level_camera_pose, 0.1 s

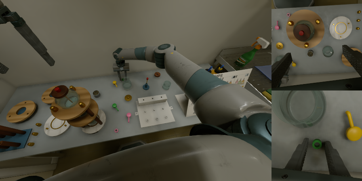R -115 673 597, 1 100 0, -100 1 -6, 42. L -353 208 245, 0 100 0, -97 0 -26, 128. Base. Head -15 55. Camera 1488, 0 82 57, 100 0 0
R471668399501600500400501494042 L412552311500600500403500474128 B500500500 E500500

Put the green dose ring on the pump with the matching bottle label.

R471668399500600500400500494018
